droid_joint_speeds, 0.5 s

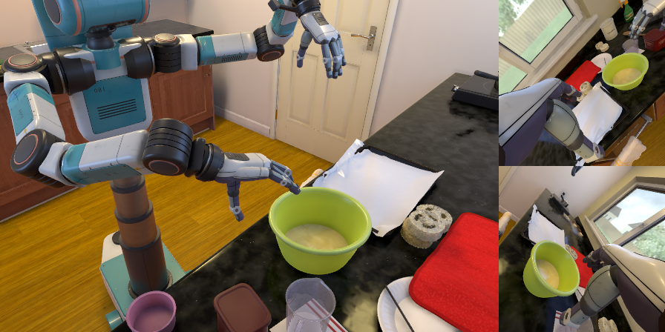R joints 79 11 -50 57 88 -62 -47, 688 72 212, 25 29 -92, 20 92 35, 93, tips 15 -10 122, 21 103 119, 4 105 123, -13 105 119, -28 102 98. L joints 85 74 -41 103 80 -98 23, 471 414 347, 0 0 -100, -100 0 0, 93, tips 15 10 122, 21 -103 119, 4 -105 123, -13 -106 119, -28 -102 98. Torso joints 434. Camera 1093 -273 640, -66 50 -55, 60 80 1

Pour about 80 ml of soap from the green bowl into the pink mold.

[0.03, -0.18, -0.08, -0.31, 0.26, -0.07, -0.08, 0.00, 0.000, 0.000, 0.000, 0.000, 0.000, 0.000, 0.000, 0.000, 0.000, 0.000, 0.000, 0.000, 0.000, 0.000, 0.000, 0.00, 0.00, 0.00, 0.00, 0.00, 0.00, 0.00, 0.00, 0.000, 0.000, 0.000, 0.000, 0.000, 0.000, 0.000, 0.000, 0.000, 0.000, 0.000, 0.000, 0.000, 0.000, 0.000, 0.000]
